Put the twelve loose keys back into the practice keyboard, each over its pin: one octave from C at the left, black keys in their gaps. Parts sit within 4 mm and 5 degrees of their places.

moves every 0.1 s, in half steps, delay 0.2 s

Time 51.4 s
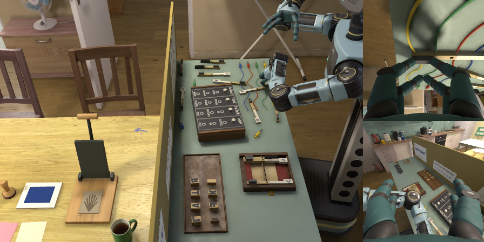C542 R594694598452539421416504554112t519434631i519566631m481566631r481434631e622729692 L604805663490590543403500477026t519520631i519478631m481492627r481508627e598754564

L502462499
L501466498
L501476498
hold
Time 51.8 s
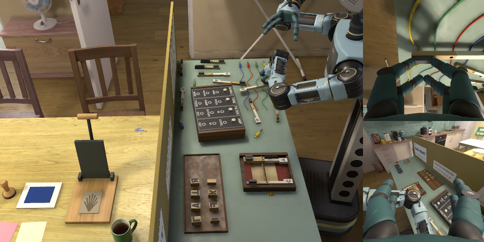C542 R594694598452539421416504554112t519434631i519566631m481566631r481434631e622729692 L604800663490589543403500477026t519520631i519478631m481493627r481508627e597752564

hold
hold
hold
L502490499
L502482494500498500500
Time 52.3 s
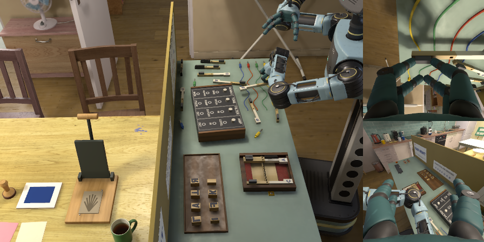C542 R594694598452539421416504554112t519434631i519566631m481566631r481434631e622729692 L604798663490590543403500477026t519520631i519478631m481493627r481508627e596750564

L495466480500490500500
L488456460500478500500
L477458430500462500500
L470468403499448502500
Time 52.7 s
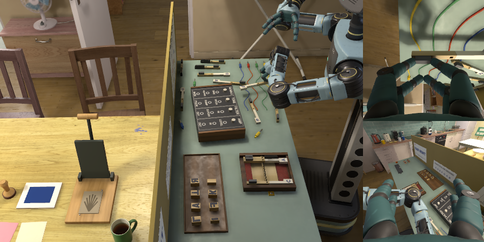C542 R594694598452539421416504554112t519434631i519566631m481566631r481434631e622729692 L603794661488589543404500473026t519520631i519478631m481493627r481508627e595749563

L461482380499436502500
L459492367499428502500
L456498360500424500500
L455500356498422499500
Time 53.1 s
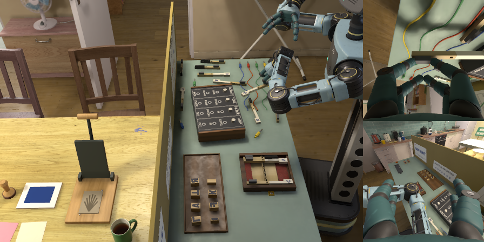C542 R594694598452539421416504554112t519434631i519566631m481566631r481434631e622729692 L598790647477589539414500449026t519520631i519478631m481493627r481508627e593749554

L456500354498422499500
L456500354498420499500
L456500354498420501500
L458500354498420501500
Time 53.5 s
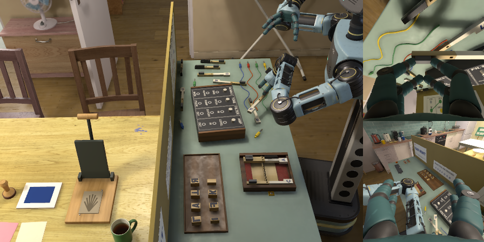C542 R594694598452539421416504554112t519434631i519566631m481566631r481434631e622729692 L591790625464589526442500419026t519520631i519478631m481493627r481508627e593750539

L458500352498422501500
L458500352498420499500e530488411
L460500353498420499500e531480413
L460500353498420499500e537480417
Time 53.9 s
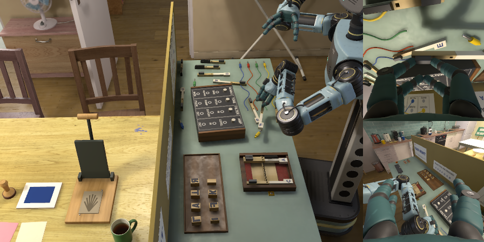C542 R594694598452539421416504554112t519434631i519566631m481566631r481434631e622729692 L584790602456589509480500402026t519520631i519478631m481493627r481508627e597751524

L462500353496422499500e540478420
L463500352496422499500
L463500352496422499500
L465500352498420499500
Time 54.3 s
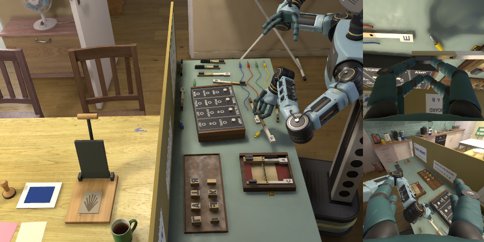C542 R594694598452539421416504554112t519434631i519566631m481566631r481434631e622729692 L577790579457590490522500402026t519520631i519478631m481493627r481508627e603748510

L464498354498420499500
L466498356498420501500
L466498356498422501500
L467498357498422499500
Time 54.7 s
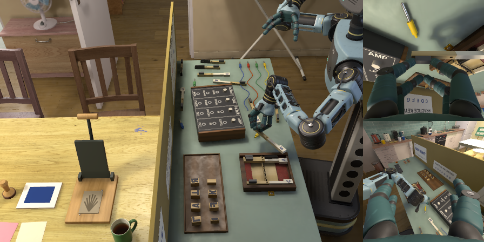C542 R594694598452539421416504554112t519434631i519566631m481566631r481434631e622729692 L571790555466590473561499421026t519520631i519478631m481493627r481508627e611743498

L467498357498424499500
L469498359498424499500
L470498364498424499500
L472498373498428499500
